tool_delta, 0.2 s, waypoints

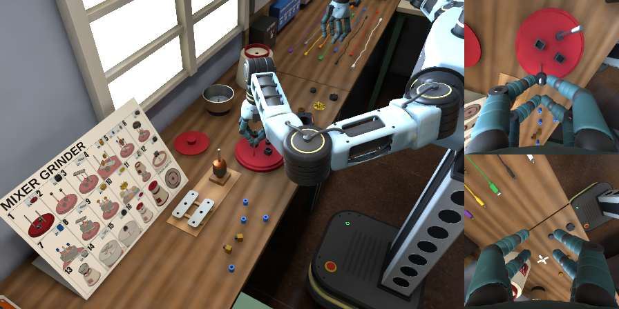R 382 613 1255, 0 100 0, 44 0 -90, 36, tips 19 -26 131, 19 26 131, -19 26 131, -19 -26 131. L 65 693 775, 0 100 -1, 99 0 -15, 11, tips 19 13 131, 19 -14 131, -19 -6 130, -19 5 130. Base. Camera 815, 0 70 71, 100 0 0

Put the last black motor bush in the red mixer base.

R500500500501501501501t500500500i500500500m500500500r500500500 L500500502500500498489t500492497i500513495m500511494r500488494 B500500500
